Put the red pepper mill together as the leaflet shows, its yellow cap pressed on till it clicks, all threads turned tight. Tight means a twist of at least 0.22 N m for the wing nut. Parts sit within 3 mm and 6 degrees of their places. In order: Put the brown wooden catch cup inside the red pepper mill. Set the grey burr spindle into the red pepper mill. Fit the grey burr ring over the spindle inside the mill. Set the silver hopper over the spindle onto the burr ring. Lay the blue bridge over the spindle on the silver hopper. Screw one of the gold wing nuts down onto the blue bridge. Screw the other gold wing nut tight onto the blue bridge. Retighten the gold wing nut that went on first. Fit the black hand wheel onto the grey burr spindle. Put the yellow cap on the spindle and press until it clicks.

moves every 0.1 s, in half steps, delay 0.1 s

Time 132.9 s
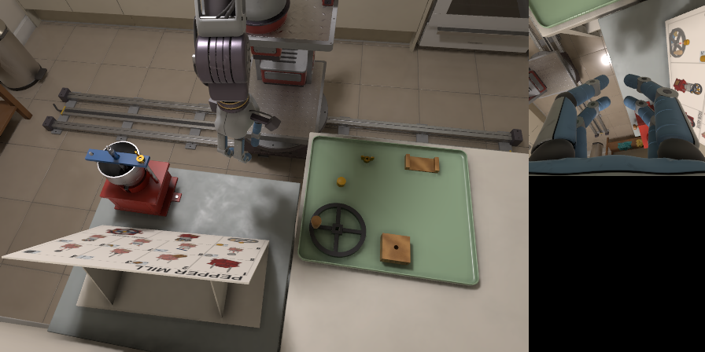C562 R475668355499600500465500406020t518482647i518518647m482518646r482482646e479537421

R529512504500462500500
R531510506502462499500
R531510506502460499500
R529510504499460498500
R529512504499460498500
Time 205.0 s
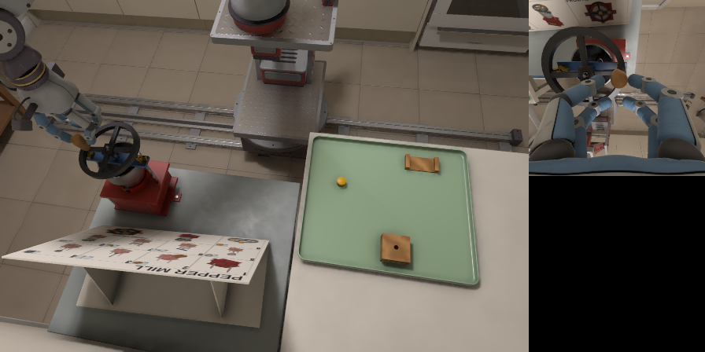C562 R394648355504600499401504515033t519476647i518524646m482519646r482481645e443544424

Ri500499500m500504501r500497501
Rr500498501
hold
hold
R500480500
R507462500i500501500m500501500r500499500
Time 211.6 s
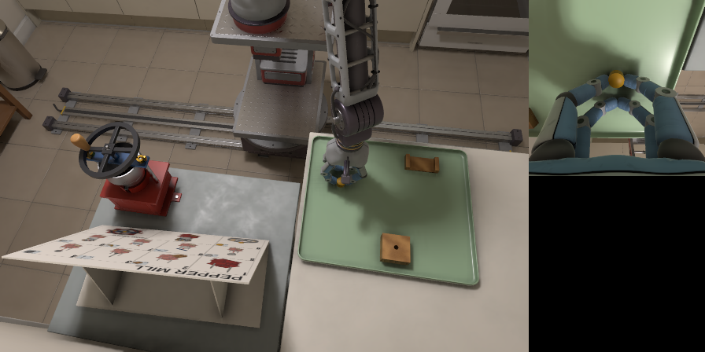C562 R531706356500600500401500513016t519484646i518516646m482507643r482494643e513561400

R494476499t500507498i500489496r500501500
R483458500i500490497m500500499r500499500
R458446499500498500500t500506498m500501500
R428444501500496500500i500491497r500499500
R405444499500496500500i500492497m500501501
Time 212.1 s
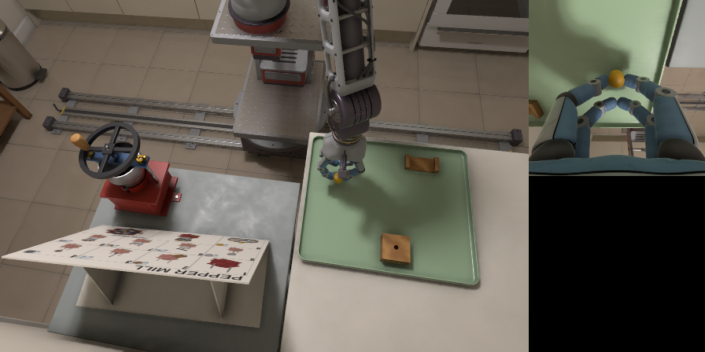C562 R527698356500600500401500512017t519483647i518516646m482507643r482493643e509555403

R398444499501494502500t500506498m500501501
R398444499501494502500r500499501
R398444499501494502500t500507498i500490497m500499500r500501500
R400444498500496500500t500505498i500492497m500501500r500499500
R400444498501496502500t500506498m500500499
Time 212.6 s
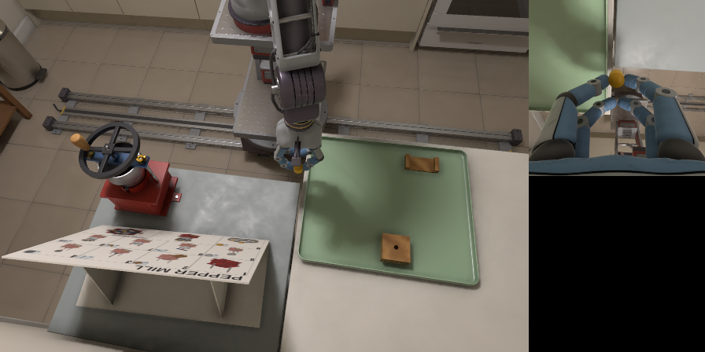C562 R499682355500600501400500507017t519484647i518516646m482508644r482492644e489543413

R399444501501494502500t500505498i500493497m500501500
R398444499501494502500
R398444499501494502500i500492498
R400444498501494502500t500507497i500490497m500498499r500502499
R400444498
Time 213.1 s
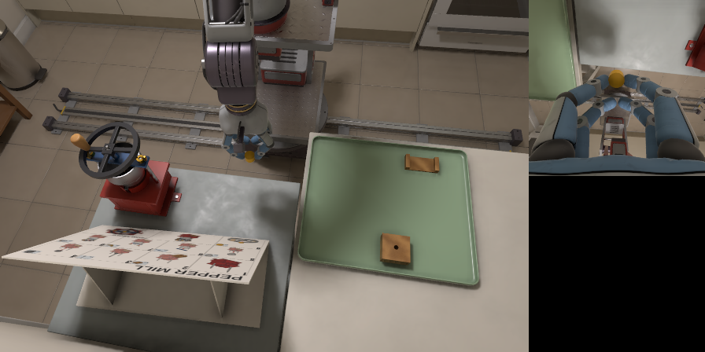C562 R475668355500600501400500503017t519483647i518517646m482509644r482491644e478537421

R400446498500496500500m500499500r500501500
R400444498501494502500i500489496m500499500r500501500
R401444500501494502500i500490497
R400444498501494502500i500489496m500498499r500502499
R398444499501494502500t500506498i500490497m500499500r500501500
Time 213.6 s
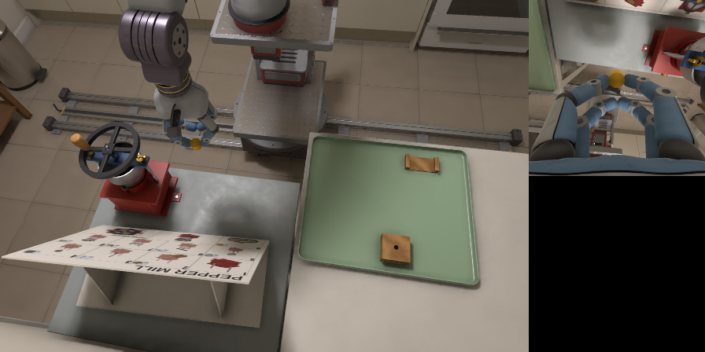C562 R446652355500600502400500498017t519484646i518516646m482508643r482493643e467534429

R395454499501494502500m500500501r500500501
R391470499
R388486499501496502500m500499500r500501500
R388494499501494502500i500492497m500501500r500499500
R405502499501494502500t500505498
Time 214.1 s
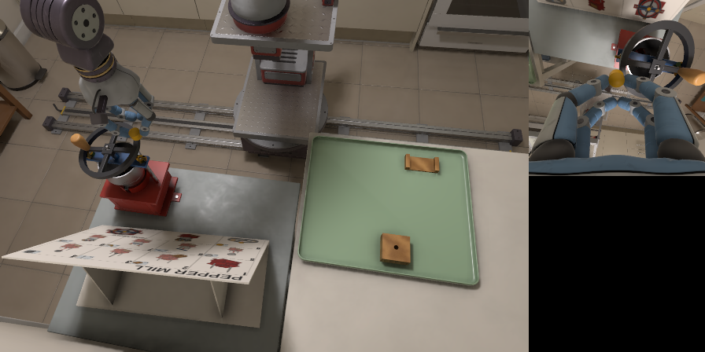C562 R417643355499600503400499493017t519484646i518516647m482508644r482493644e456537428

R437516500500496500500i500493497m500502500r500498500
R468518500
R487510499
Rt500506498i500491497m500499499r500501499
Ri500490497m500498499r500502499
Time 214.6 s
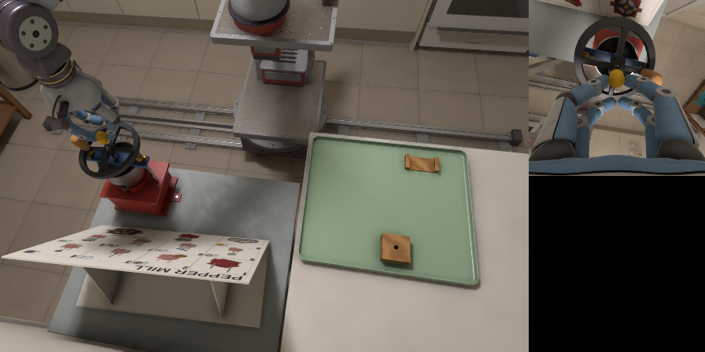C562 R405646355499600503400500491017t519484646i518516646m482510644r482491644e450540425

Rt500507498m500497499r500503499
Rt500508497i500489496m500497499
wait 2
Rt500507498i500490497m500499500
hold
Rt500506498m500500501r500500501
Ri500491497m500501500
R501506497496500501500t500505498i500492497m500501500r500499500
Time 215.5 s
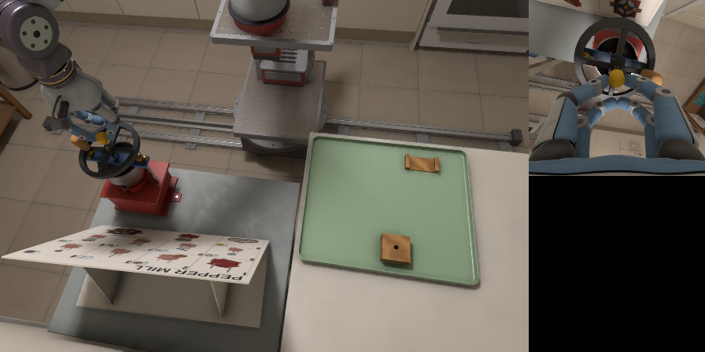C562 R405646355499600503400499491017t519484646i518516646m482508644r482493644e451540425

R502514492489500502500m500502500r500498500
R502516492487500502500t500504499i500493498m500502501
R501512494
R499508498t500506498i500492498m500500501
R500508500m500499500r500501500
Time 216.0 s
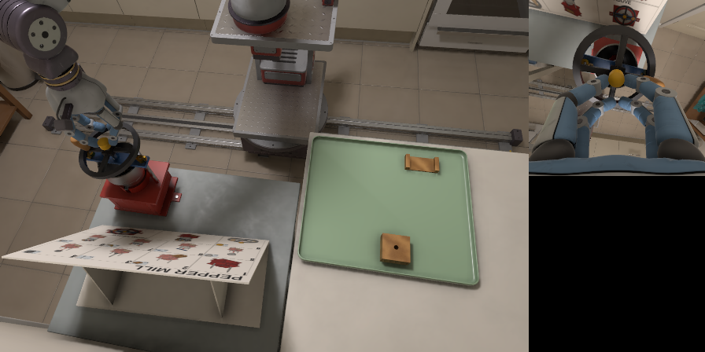C562 R405649353498600496400498491017t519483647i518516647m482510645r482491644e451540426

R501510502
R501512502t500505498i500493497m500500499r500500501
R500512500m500501500
Rr500499500
Rt500504499i500493498r500499500
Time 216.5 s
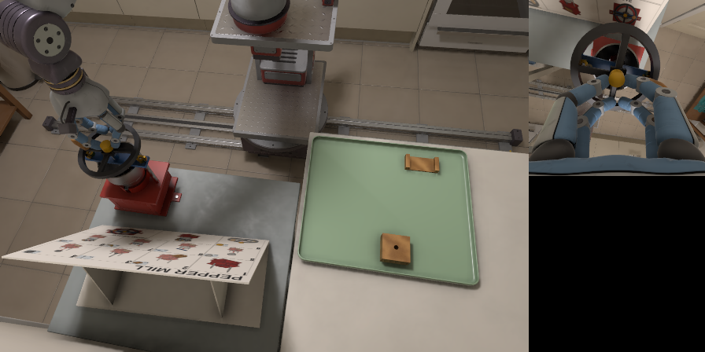C562 R406651353498600496400498491017t519484646i518517646m482510644r482491645e450540425

Rt500505498i500490497m500498499r500502499
Ri500492498m500499500r500501500
Rt500506498i500490497m500498499r500503499
Rt500508498i500488496m500497499r500503499
Rt500505498i500492497m500501500r500499500
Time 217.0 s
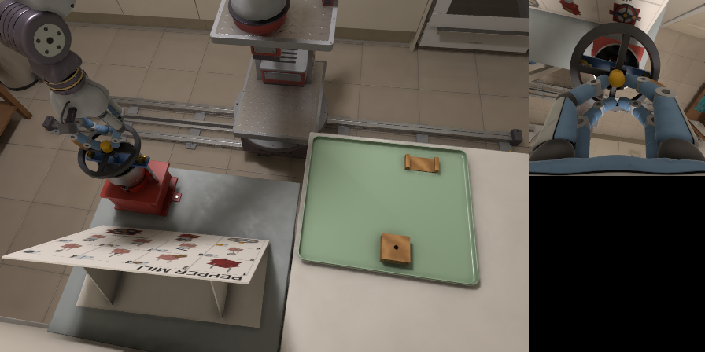C562 R406651353498600496400498491016t519484646i518516647m482508644r482493644e450540425

Ri500491497m500501500r500499500
Rt500506498m500499500r500500499
Rt500505498i500492497m500501500r500499500
hold
Rt500507498i500490497m500499500r500501500
Rt500506498i500491497m500499500r500501500
Rt500503499i500496499r500501500
Rt500499500i500499500m500501500r500499500
Ri500501500
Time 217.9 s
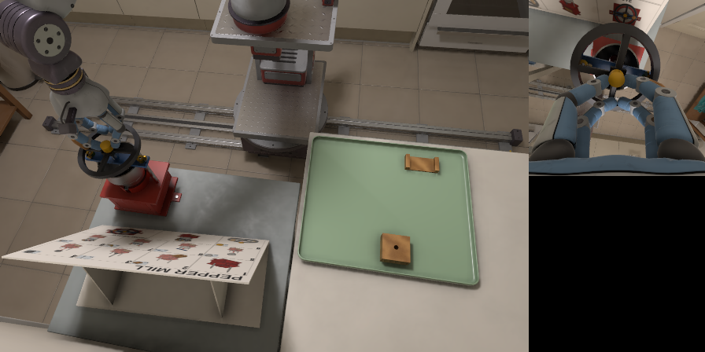C562 R406651353498600496400498491017t519484646i518517647m482508644r482492644e450540425

Rt500499500m500502500r500498500
Rt500499500i500501500m500502500r500498500
Rt500498500i500501500m500503500r500497500
Rt500496500i500504499m500504500r500496500
Rt500495500
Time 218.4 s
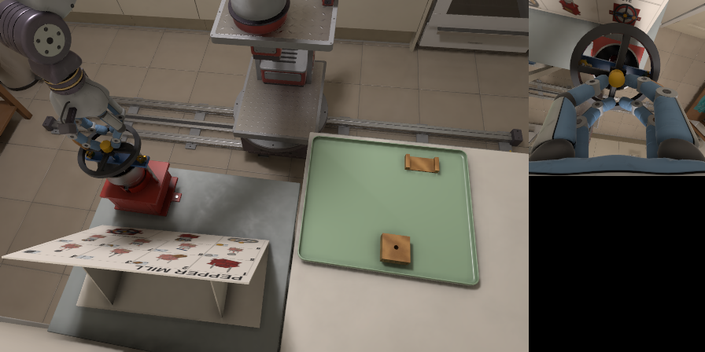C562 R406651353498600496400498491021t519482646i518518647m482511644r482489644e450540425

hold
Ri500504500
R499494498503500501500t500497501i500503501
R499482496508500497500i500503501
R500474493508500497500t500498501m500508503r500492503
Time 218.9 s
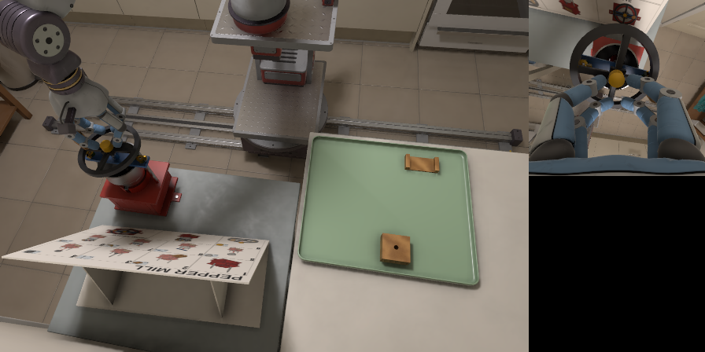C562 R406650353499600498400499491029t519477646i518522646m482513644r482487644e450541425

R499476496t500501500i500498499m500505502r500495502
R502482499502500499500t500505499i500492498m500498500r500501500
Rt499500500i500499500m500502501r500497501
Rt500501500m500503501
Ri500503501
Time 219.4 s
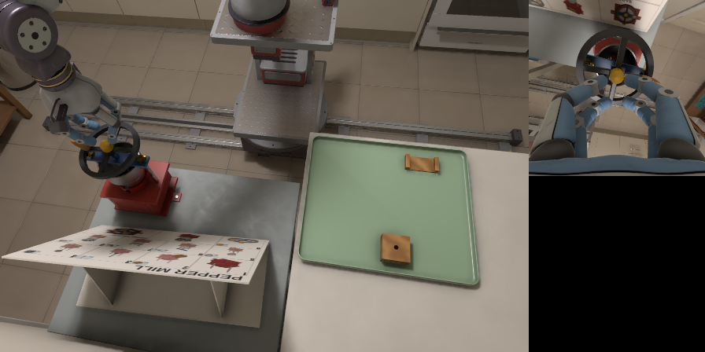C562 R406646352500600500400500491025t518479646i518520646m482518646r482482646e450541425

Rt500503501i500498501m500497501r500502501
Rt500504500i500496500r500504500
Rt500505500i500495500m500495500r500505500
Rt500505500i500495500m500494500r500505500
Rt500505500i500495500m500494500r500505500
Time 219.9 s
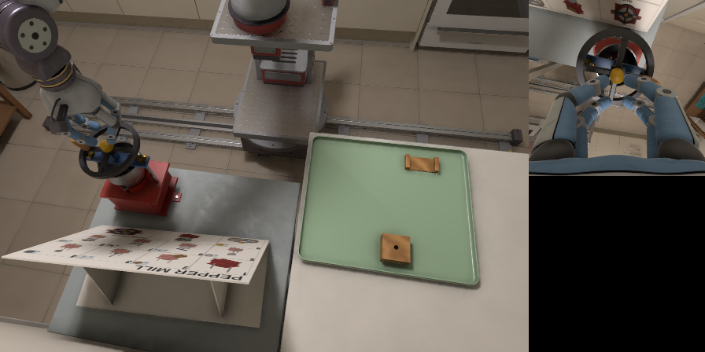C562 R406646352500600500400500491016t518484647i518516647m482515647r482485647e450541425

Rt500505500i500495500m500494500r500505500
Rt500505500i500495500m500494500r500505500
Rt500505500i500495500m500494500r500505500
Rt500505500i500495500m500495500r500505500
Rt500505500i500495500r500505500
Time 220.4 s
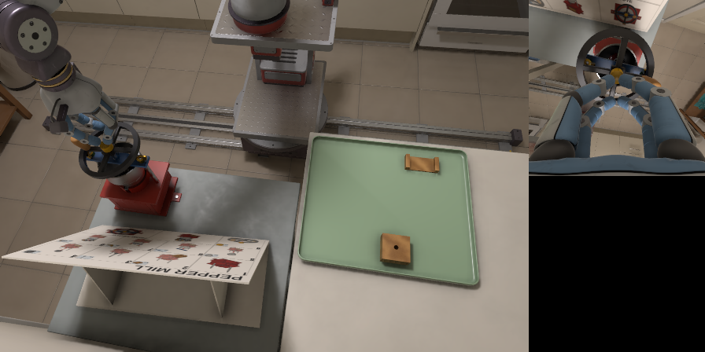C562 R406646352500600500400500491002t518492647i518509647m482506647r482491647e450541425

R500502500t500502500i500497500m500498499r500502500
R500508500t500508496i500488494m500486493r500513494
R500512500t500519490i500473484m500472483r500528484
R500514500t500522487i500469480m500468479r500532479
R498516501t500516492i500478488m500475486r500524487
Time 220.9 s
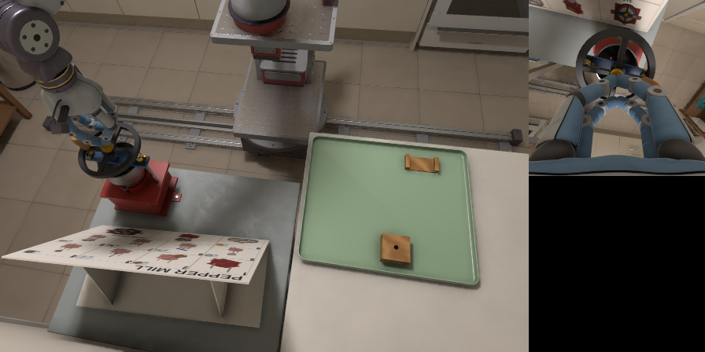C562 R406647352500600500400500491000t518495646i518505645m482504646r482494646e450541424

R498522501t500511495i500484493m500481491r500517491
R498526501t500506498i500491497m500487495r500511495
R498530501t500505498i500493498m500490496r500509496
R498532501
Rm500489495
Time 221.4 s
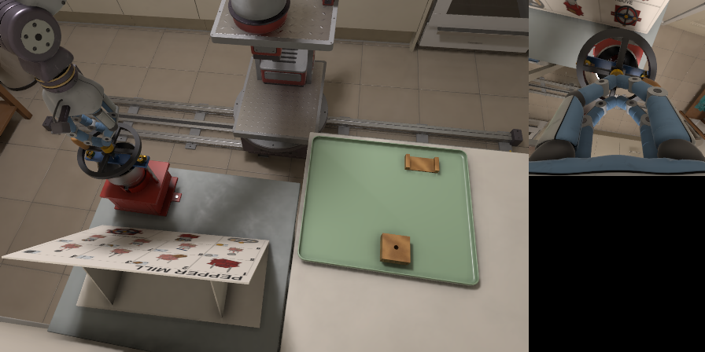C562 R406647352500600498400500490000t518494646i518505645m482505647r482493647e450541424

R499532503
hold
R498526501
R498514501
R498502501
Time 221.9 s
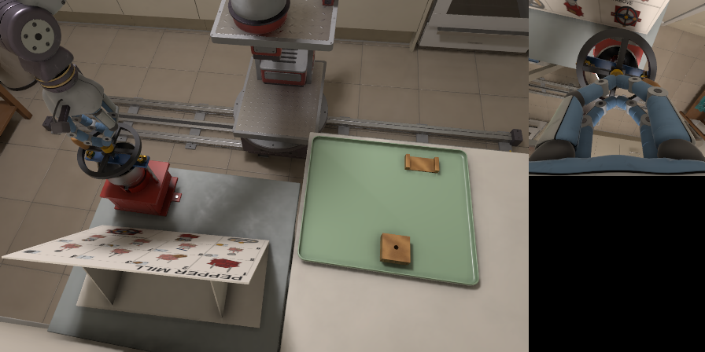C562 R406648352500600498400500490000t518494646i518505645m482505647r482493647e450541425

R501488502
R500482500m500490495
R500480500t500507497i500491496m500489494r500512495
R500490500t500508496i500489495m500488493r500513494
R500494500t500509496i500488494m500486493r500514493
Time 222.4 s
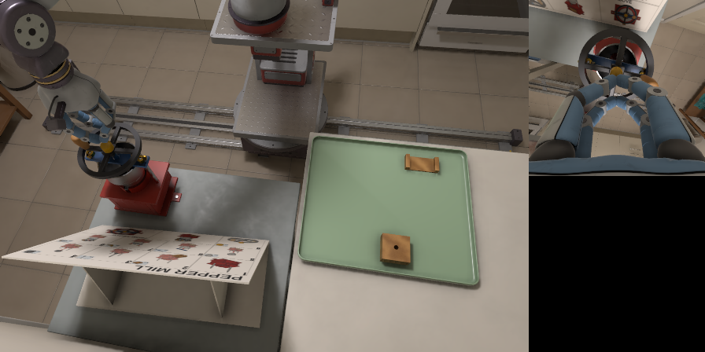C562 R406644352500600500400500491000t518494646i518506646m482504647r482493647e451540425

Rt500510496i500487494m500485493r500515493
Rt500510495i500486493m500484492r500517492
Rt500508496i500489495m500487494r500513494
Rt500502499i500497499m500495498r500505498
hold
Rm500496497
Rt500502498i500497498r500505497
hold
Rm500495498
Rr500504498
R500490500t500500499i500499500m500498499r500502499
R500470500t500492501i500508501m500508500r500492500
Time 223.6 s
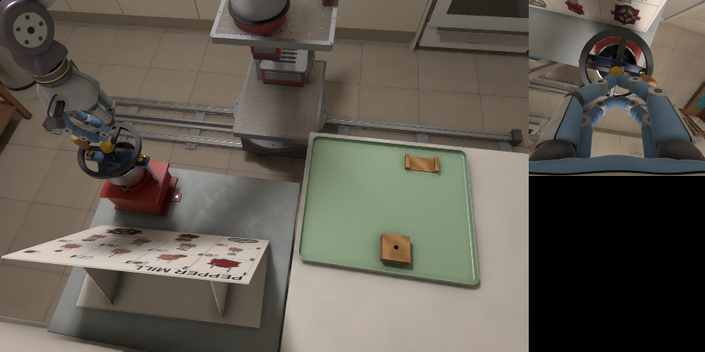C562 R406643352500600500400500491000t518493646i518506646m482506646r482493646e451540425

R506442508t500483501i500518501m500519500r500482500
R516418523t500481501i500520501m500522501r500480501
R528410544t500487500m500516500
R538416559m500508500r500493500
R538432559t500499500m500502500
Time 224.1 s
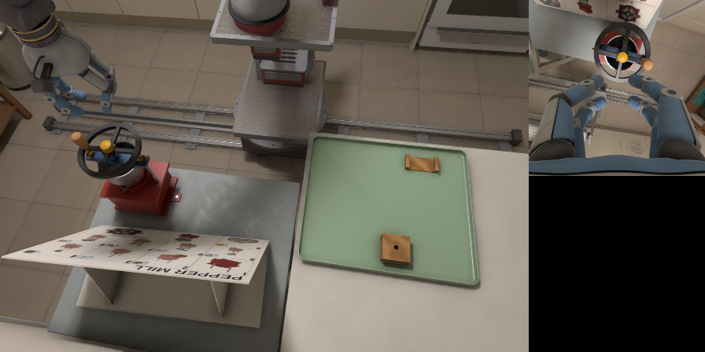C562 R409626359500600500400500491036t518474647i518525647m482526647r482474647e456534434

R530450547
R518470529
Ri500499500r500501500
R501498502t500501500m500499500
hold
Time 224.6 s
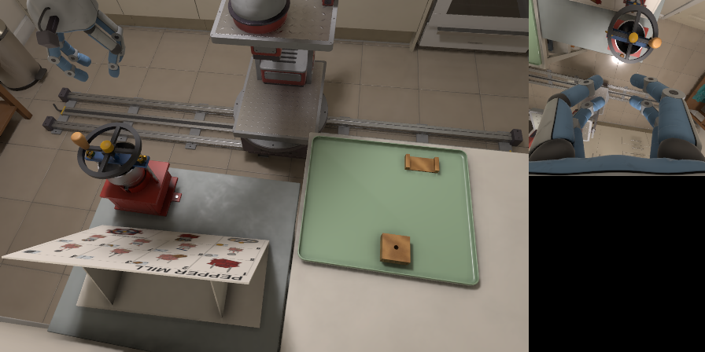C562 R415616367500600500400500491037t518473647i518527647m482527647r482473646e463529445

hold
hold
hold
hold
hold
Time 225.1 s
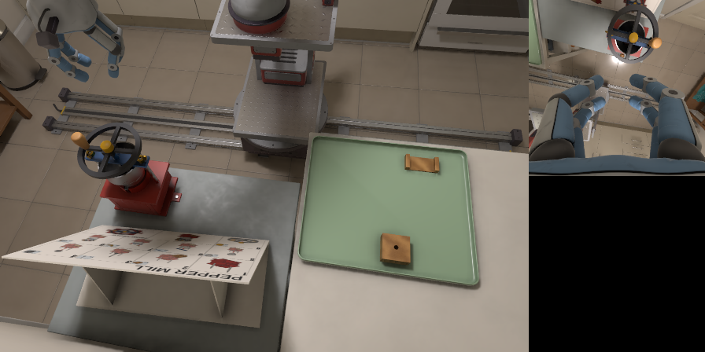C562 R415616367500600500400500491036t518474647i518526647m482526647r482474646e463529445

hold
hold
hold
hold
hold
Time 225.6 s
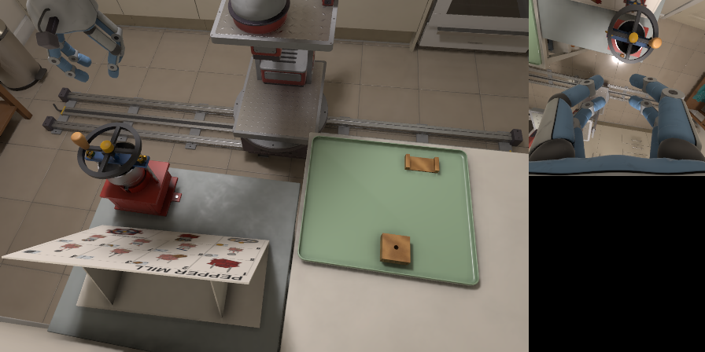C562 R415616367500600500400500491036t518474647i518526647m482526647r482474646e463529445

done
